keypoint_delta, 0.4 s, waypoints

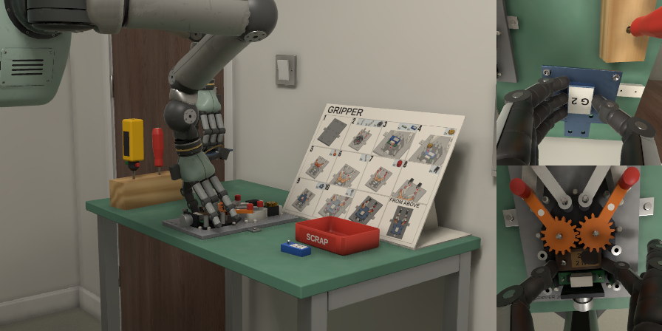R -103 377 1605, 19 97 15, 60 0 -80, 52, tips 0 -36 145, 23 88 140, 0 34 147, -23 87 141. L -120 262 1902, -1 100 0, -61 0 80, 29, tips 0 25 145, 23 -21 147, 0 -22 146, -23 -22 146. Base. Camera 414, 0 17 99, 100 0 0

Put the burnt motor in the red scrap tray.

R524490517468508457449507480t500514497i500500501m500479495r500496502 L500499500509501488491501511t500483494i500509497m500508498r500510497 B500500500
